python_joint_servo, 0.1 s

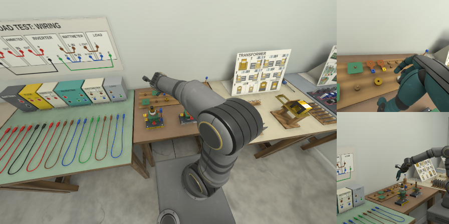R joints -21 3 -2 111 -43 40 103, 517 95 164, 28 26 -92, 67 -74 0, 39, tips 13 4 97, 13 75 98, 5 36 63. Torso joints 476. Base. Head -10 52. Camera 13 146 613, 61 -11 -79, -17 -99 0
arm.servo_j([-0.373, 0.054, -0.028, 1.938, -0.753, 0.697, 1.796])
arm.gripper.move(0.039)
arm.move_thumb(0.013, 0.004, 0.097)
arm.move_index(0.013, 0.075, 0.098)
arm.move_middle(0.005, 0.036, 0.063)
torso.move(0.476)
base.move(0.000, 0.000, 0.000)
head.move(-0.173, 0.909)

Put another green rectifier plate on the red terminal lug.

arm.servo_j([-0.527, 0.297, -0.059, 1.728, -0.833, 0.887, 2.138])
arm.move_thumb(0.013, 0.003, 0.098)
arm.move_middle(0.004, 0.036, 0.062)
